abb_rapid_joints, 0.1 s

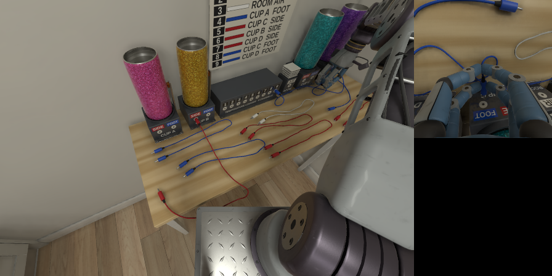R joints 31 61 49 5 78 -149, 930 -356 45, -7 15 -99, -44 88 17, 0, tips 19 -7 144, 18 3 144, -18 11 145, -18 -10 146. Torso joints 353. Base. Head 0 55. Camera 304 190 493, 58 0 -82, 0 -100 0
MoveAbsJ [31.4,60.9,49.1,5.4,78.2,-149.2], vmax, fine, tool0;
g_MoveTo 0.0;
Set_thumb [18.6,-7.3,144.1];
Set_index [18.4,2.8,143.5];
Set_middle [-18.4,11.5,145.5];
Set_ring [-18.4,-10.2,145.5];
Set_torso [352.6];
Set_base [0.0,0.0,0.0];
Set_head [0.0,54.8];

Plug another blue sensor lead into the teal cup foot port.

MoveAbsJ [31.4,60.8,49.2,5.5,78.0,-149.1], vmax, fine, tool0;
Set_thumb [18.4,6.6,136.6];
Set_index [18.4,-17.7,131.4];
Set_middle [-18.4,-15.5,131.2];
Set_ring [-18.4,16.6,131.3];
Set_base [0.1,0.0,0.0];
